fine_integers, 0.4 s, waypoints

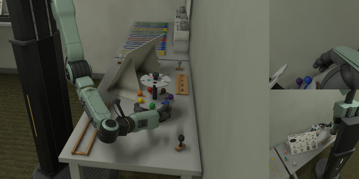R 569 -17 124, -33 93 -18, 94 34 0, 111, tips 19 -8 148, 31 121 150, 8 123 150, -13 49 79. Base. Camera 1007 -879 728, -46 75 -47, 86 52 0
56862,-1746,12398,-10608,-15005,-8810,11138,1942,-832,14815,3089,12095,14956,820,12336,14950,-1327,4859,7925,0,0,0

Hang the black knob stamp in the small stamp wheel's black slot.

60645,-3680,12812,-12974,-16620,-8205,7678,1950,1082,14862,3087,10282,14995,818,10508,14948,-1325,4813,7867,7,-2,0
